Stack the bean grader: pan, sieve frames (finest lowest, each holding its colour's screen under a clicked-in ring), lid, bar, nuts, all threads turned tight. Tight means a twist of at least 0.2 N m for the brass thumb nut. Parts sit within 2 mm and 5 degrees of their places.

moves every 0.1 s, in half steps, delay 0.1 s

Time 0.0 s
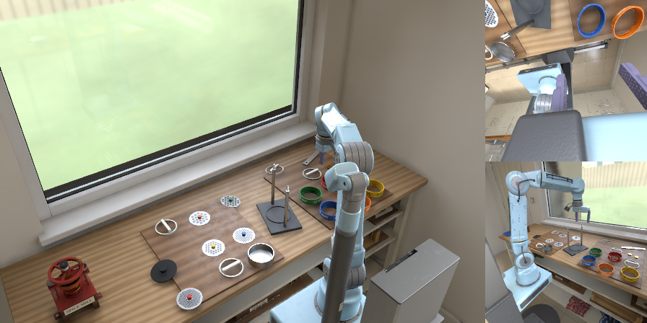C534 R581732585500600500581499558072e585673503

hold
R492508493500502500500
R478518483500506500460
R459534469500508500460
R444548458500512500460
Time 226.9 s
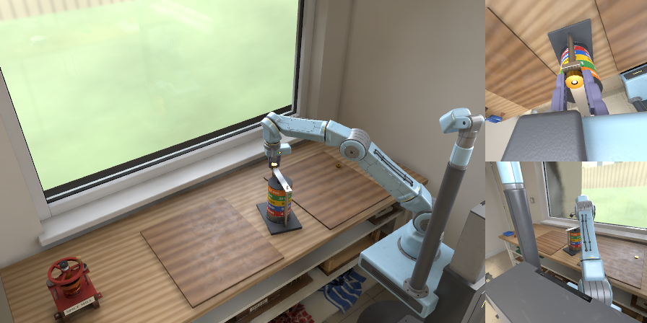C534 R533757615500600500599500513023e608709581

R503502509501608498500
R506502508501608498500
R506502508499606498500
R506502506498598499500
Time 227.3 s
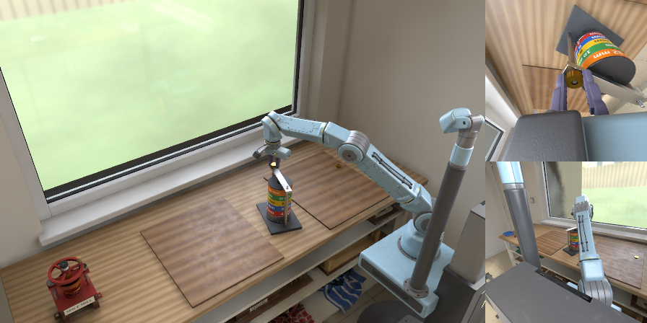C534 R534757617500600500577500437023e607710579

R507502504500588500500e502494492
R508502502500574500500e500492494
R506502502500564500500
R506502502501560498500
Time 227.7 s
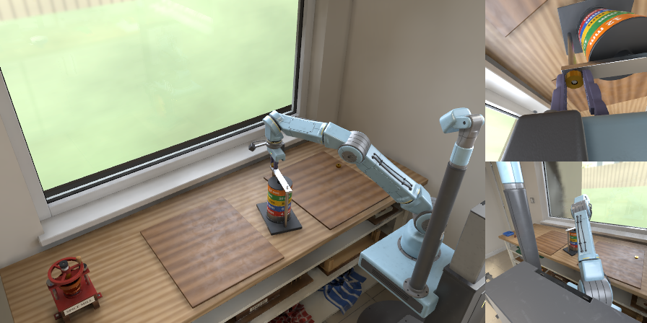C534 R536757618499600500526500404023e606709577

R506502500499558498500
R506502500500560500500
R506500500500558500500
R504500499500542500500
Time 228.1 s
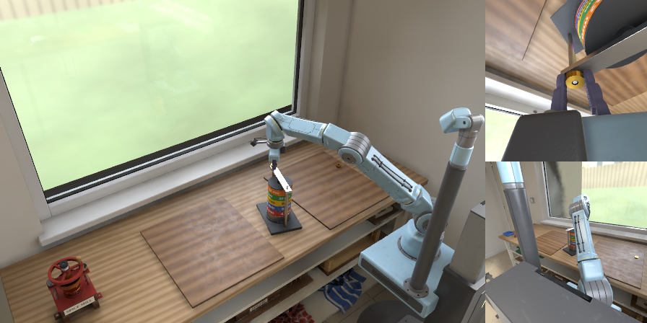C534 R537757618500600500485500401024e606709574

hold
hold
R500500500500502500510
hold
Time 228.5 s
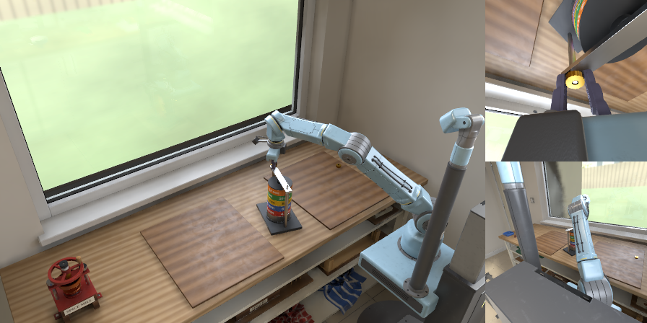C534 R537757618500600500473500404025e606709573

hold
hold
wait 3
R499494502
R501476502
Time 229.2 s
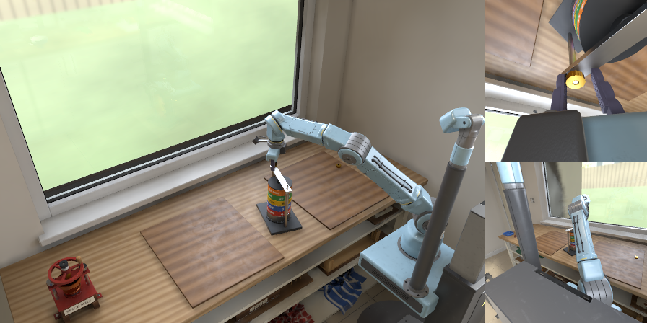C534 R537757618500600500473500404035e606709573

R505460504500496500500
R515458511500480500500
R528466523500462500500
R544488534500442500500
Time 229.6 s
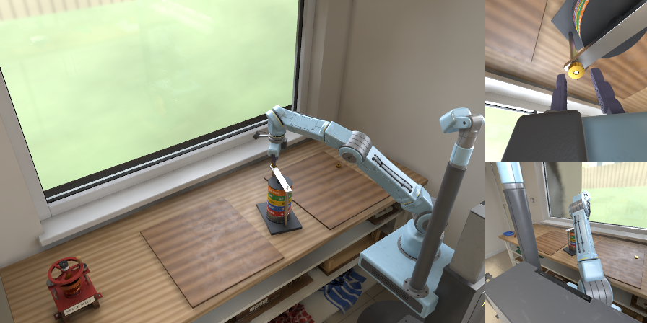C534 R539750619500600500479500402035e607708575

R556510542500426500500
R559526545500422500500
R559532545500422500500
R559536545500420500500
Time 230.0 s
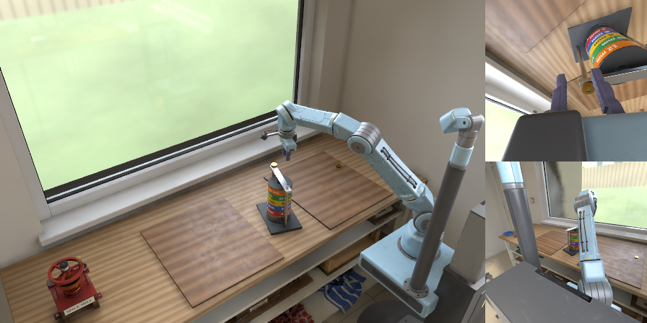C534 R550751628500600500530500405035e616700579

R561538546500420500500
R561538546500418500500
R559536545500420500500
R559536545500420500500
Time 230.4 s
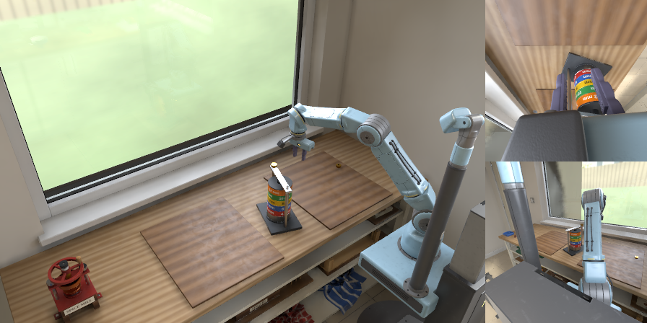C534 R563759638500600500579500439035e625695585

R561538548500418500500
R559538545500420500500
R559538545500420500500
R561538546500418500500
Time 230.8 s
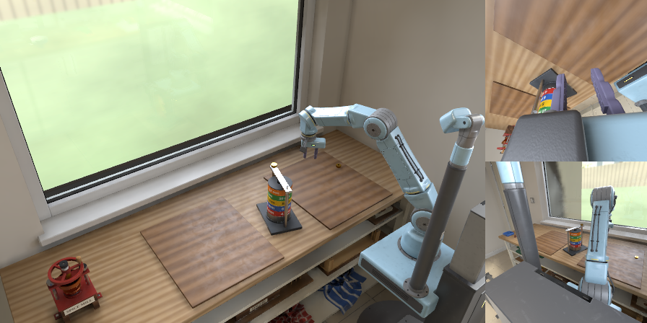C534 R576767648500600500600500495035e633693593

R559536545500422500500
R557536545500422500500
R559536545502420501500
R561538548502418501500
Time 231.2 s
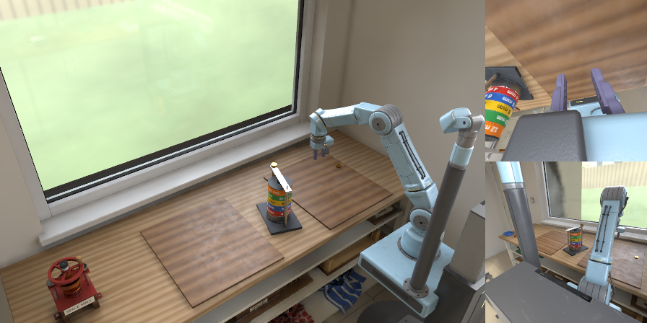C534 R590776658500600499585500553035e640693601

R561538546500420500500
R559538545500420500500
R559538545500420500500
R559538545500420500500
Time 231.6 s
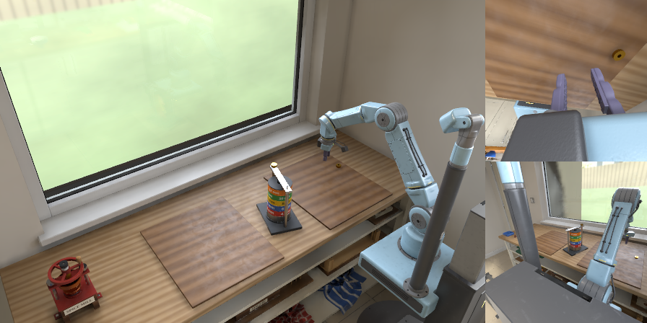C534 R603784668500600500538500592035e648695611

R561538548500418500500
R561536546500420500500
R559536545501422502500
R557540545499422502500
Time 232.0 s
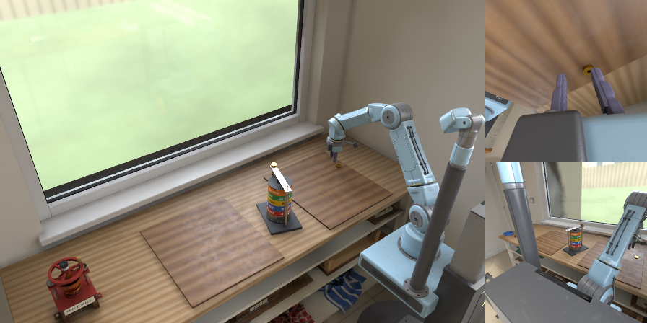C534 R617792678501600500479500598035e658700621

R552542541500430500500
R534538527500452500500
R519530514500474500500
R506518506502488501500
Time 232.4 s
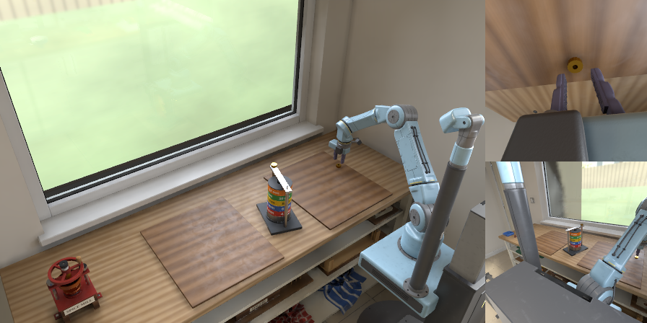C534 R627801686500600500435500576035e666706629

R502506501
hold
hold
hold
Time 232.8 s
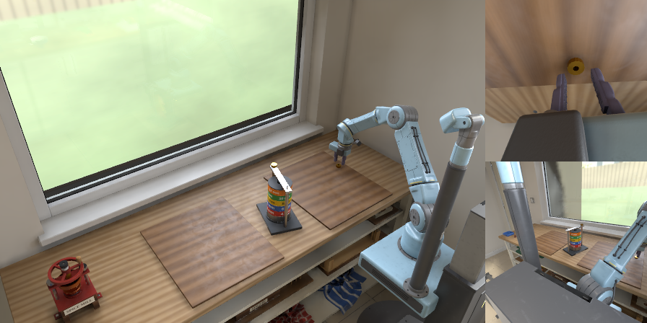C534 R628803687500600500431500572035e667707630

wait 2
R496510499
R493520496
R494526498
R498524499500500500465
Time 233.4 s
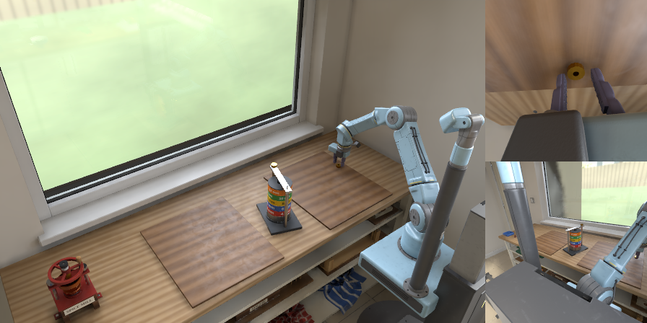C534 R627806686500600500431500572035e666708631

R498516501
R495506503
hold
hold
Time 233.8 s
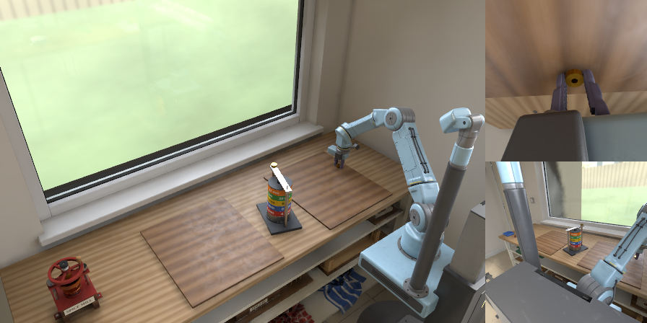C534 R627809686500600500431500572024e665710632

hold
R497480497
R491460489500496500500
R477448466500486500500
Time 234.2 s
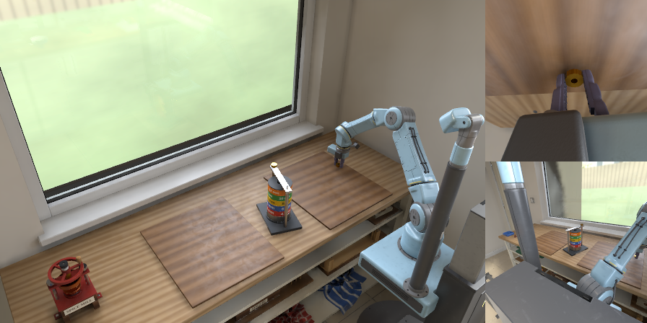C534 R626806686500600500430500572023e665709632

R461448442498476499500
R449450426498468499500
R445454420500466500500
R443458420500466500500
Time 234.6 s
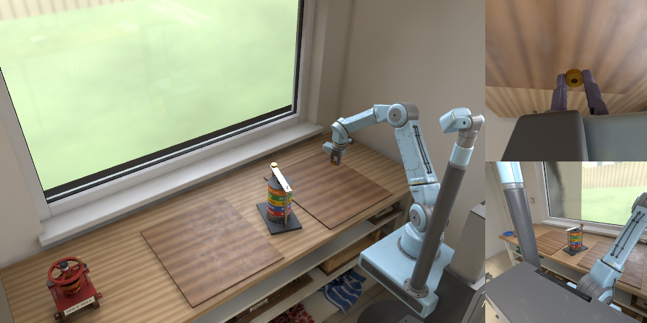C534 R617795673500600500418500557023e664701623

R442458422500466500500
R443458420500466500500
R444456418498466499500
R443456420498466499500
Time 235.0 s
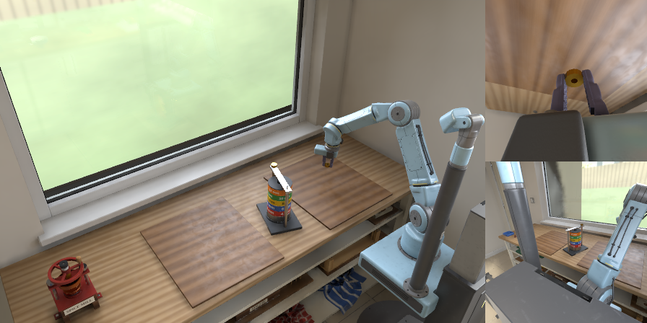C534 R604786656500600501406500534023e660693614

R443458420500464500500
R445458420500466500500
R443456420500466500500
R442456422498466499500
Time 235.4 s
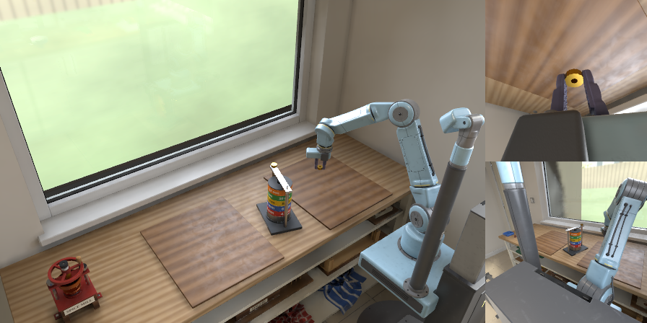C534 R592776638500600500400500508023e657688605

R443456420498466499500
R443456420499466502500
R445458420500466500500
R443458420500466500500
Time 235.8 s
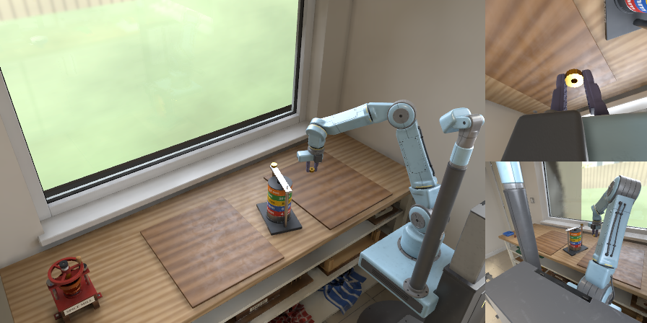C534 R579766621500600500402500482023e653686599

R441458419500466500500
R444458422500466500500
R443456420498466499500
R443458420500466500500
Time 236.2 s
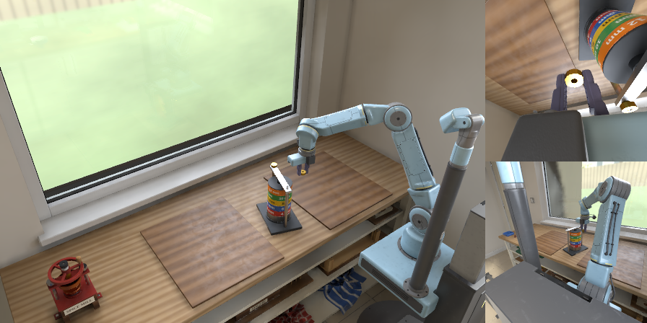C534 R566757603500600500410500457023e646686593

R443458420500466500500
R446462423500466500500
R452470433498470499500
R465488452499478502500
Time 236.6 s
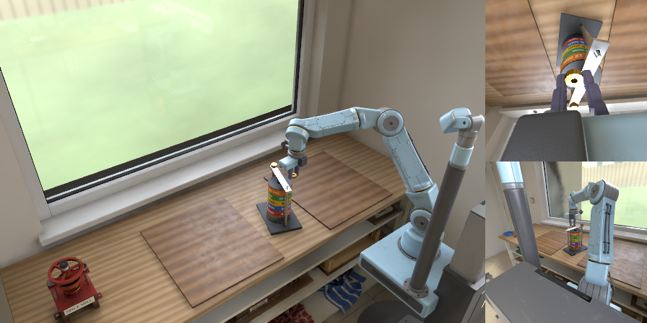C534 R554748586500600500424501435023e636689589

R480504471499488502500
R491506487500494500500
hold
R500500500
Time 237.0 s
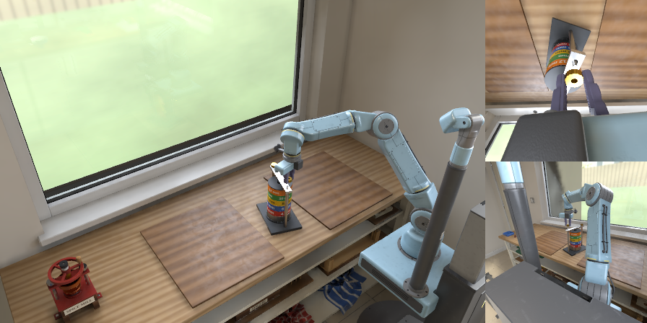C534 R550748580500600500430500429023e631691587

hold
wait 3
R497512497
R495522494
R495528496
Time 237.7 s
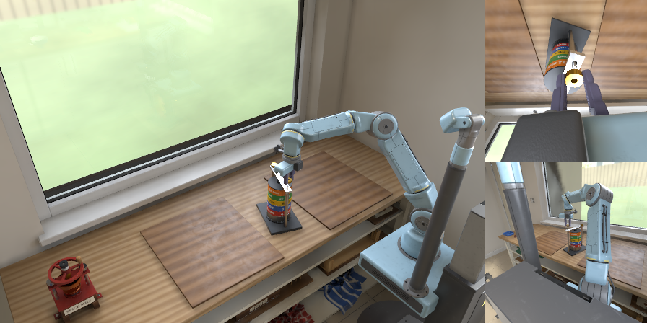C534 R549750580500600500430500429023e631692587

R499526498
R500522500
R501518498
R501508498
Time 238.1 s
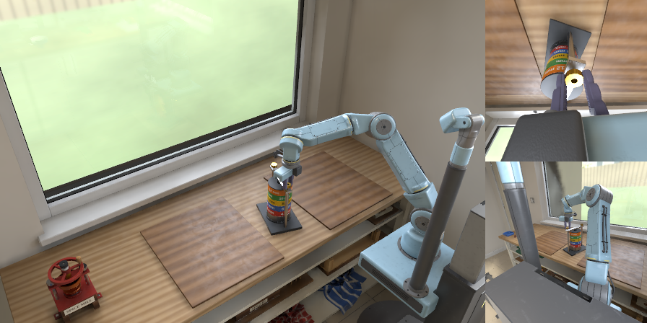C534 R549755580500600501430501429023e630693588

hold
hold
R504504495498542499500
R506502494500586500500e505492489
R507502492500602500500
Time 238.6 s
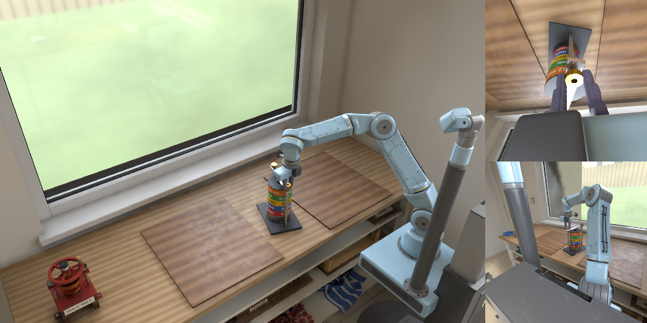C534 R549755579500600500416500446023e630692587

R505502491500602500500
R504502489500604500500
R501502490500604500500
R499502489500604500500
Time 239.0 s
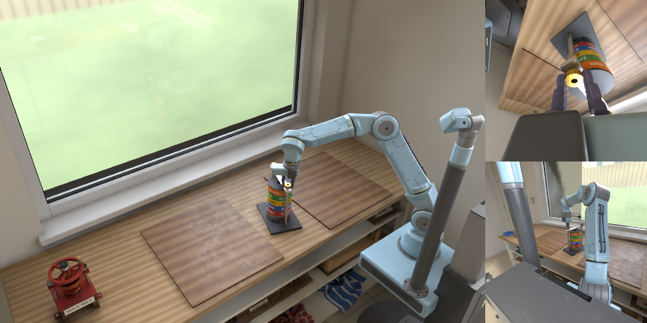C534 R550755577500600500402500519023e631690583

R497502489500604500500
R495502490500604500500
R492502491500606500500
R492502493501610498500
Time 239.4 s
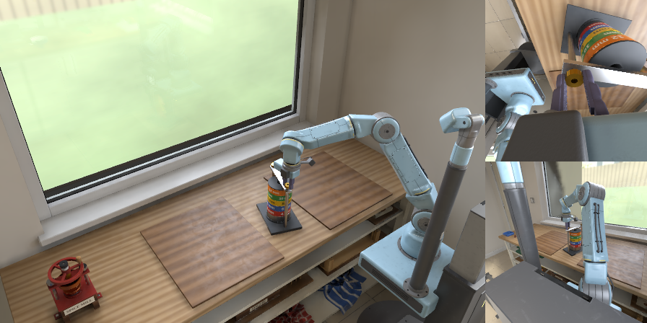C534 R549755575500600500444500583023e630689578

R491502495501608498500
R490502497500606500500
R490502499501610498500
R489502501501610498500
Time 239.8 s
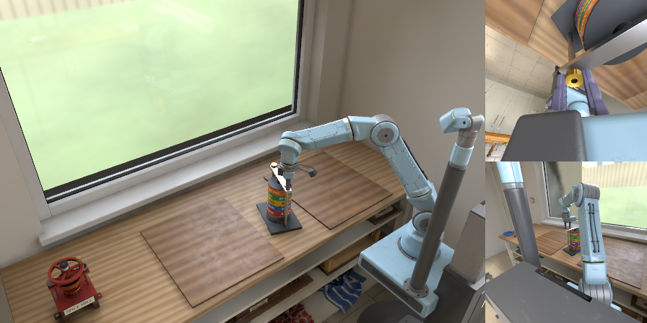C534 R547755575499600500521500598023e628689573

R491502503500610500500
R492502506500610500500
R493502508501608498500
R495502509501608498500
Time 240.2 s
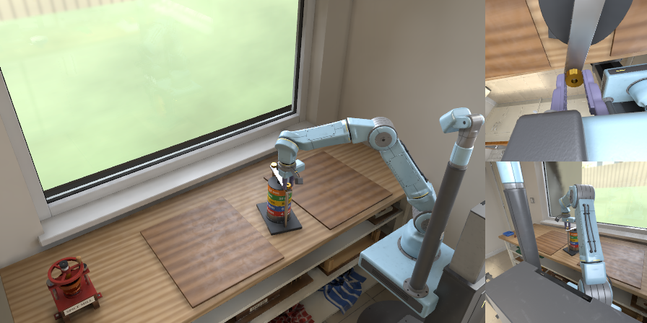C534 R545755576500600500586500552023e626690568

R497502510501610498500
R499502510501610498500
R501502511501608498500
R503502511501608498500
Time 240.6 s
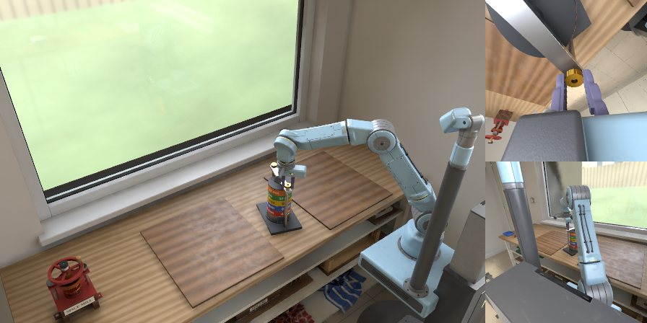C534 R544755578500600500596500473023e624690564

R505502510500608500500
R506502508500606500500
R508502507501608498500
R509502505500610500500
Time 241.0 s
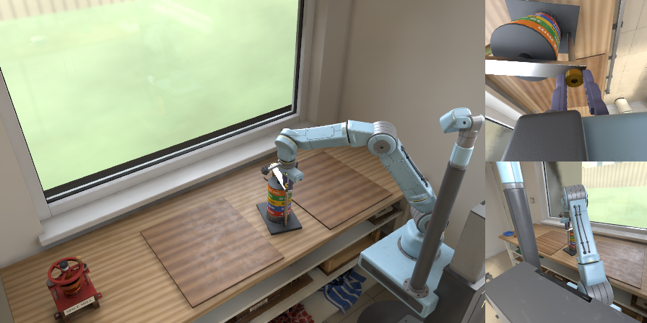C534 R546755580500600500546500411023e624690560

R510502503500606500500
R510502501501606498500e503498484
R511502499500594500500
R506502500500554500500
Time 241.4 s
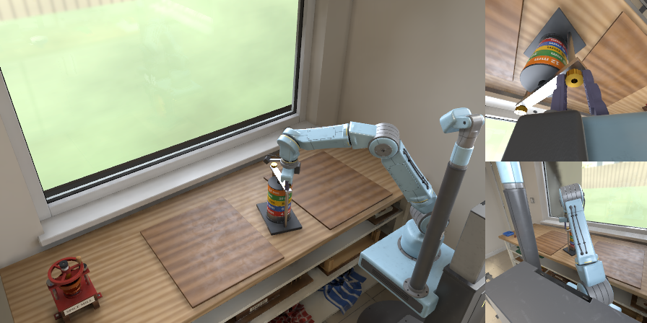C534 R548755580500600500469500405023e624689556

R502502501498518499500
hold
hold
R499502502500500500510
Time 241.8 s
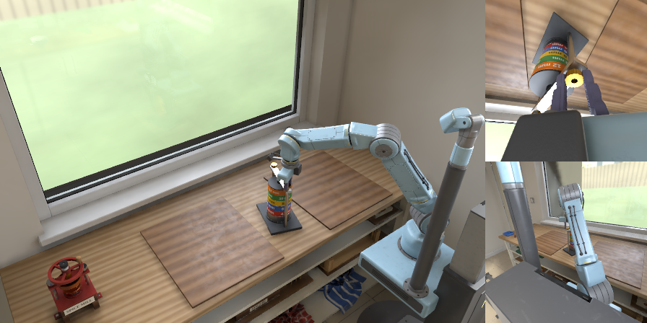C534 R548755580500600500455500411023e625689554

R499502502500500500509
hold
hold
R500500500500490500500
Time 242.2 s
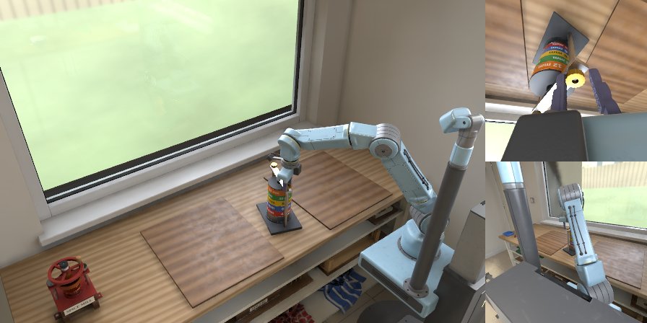C534 R548756581500600500454500411032e625689554

R499500504500464500500
R496500505500438500500
R491498503500416500500
R487500500500398500500
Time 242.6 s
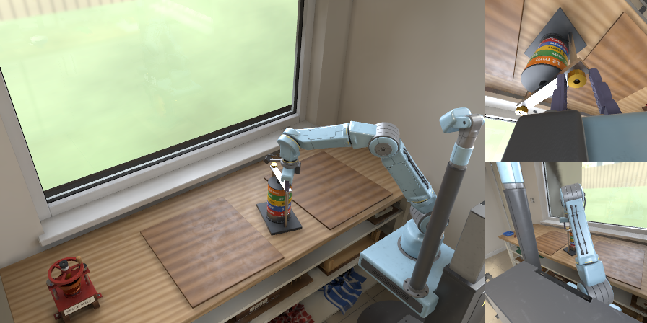C534 R548756581500600500486500401032e625689556

R486500498498392499500
R487500494498392499500
R490500493500394500500
R490500491500392500500
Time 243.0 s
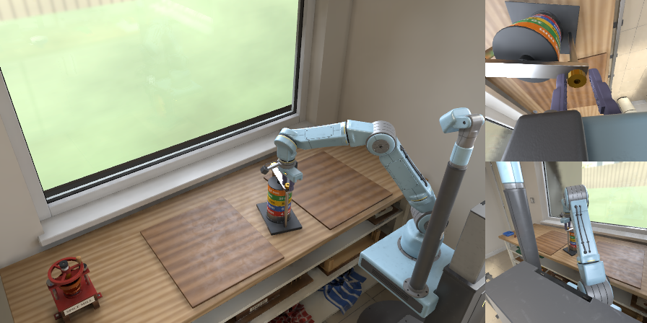C534 R545756581500600500562500421032e623690561

R493500488500390500500
R494500486500388500500
R498500485499386502500
R500500485500386500500
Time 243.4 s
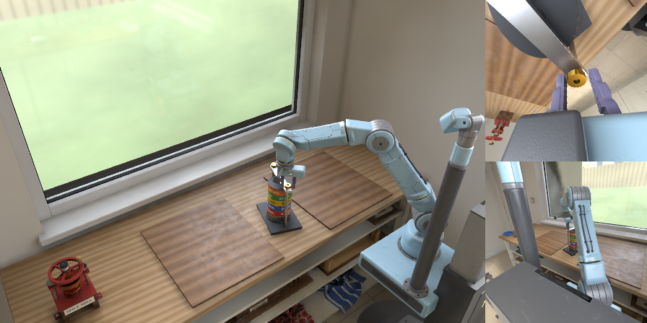C534 R543756578500600500600500493032e623691565

R506500487500386500500
R508500488500388500500
R510500488500390500500
R511500491500392500500
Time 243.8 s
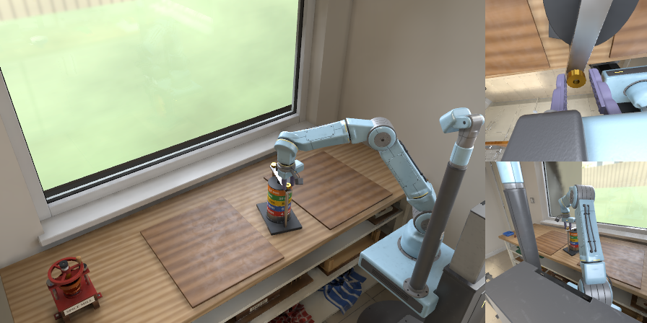C534 R545756575500600500571500571032e625690569

R512500493500392500500
R513500498500392500500
R513500500500392500500
R514500502498392499500
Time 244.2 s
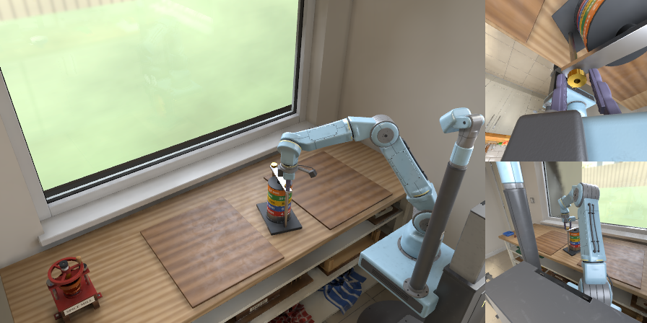C534 R547756574500600500497500600032e627689572

R513500504498394499500
R512500508500396500500
R510500509500398500500
R507500511500396500500
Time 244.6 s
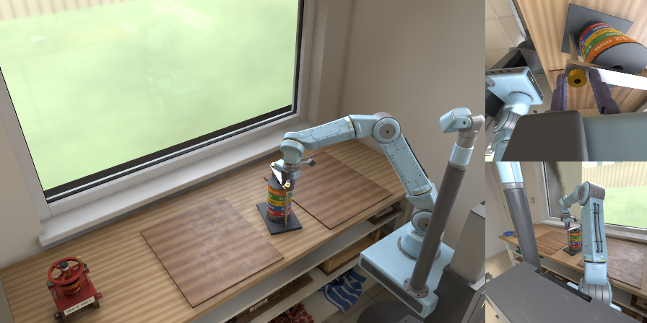C534 R550756575500600500434500575032e630689577

R505500512500404500500
R499500510500416500500
R495500509500434500468e497510524
R497500503498466499500
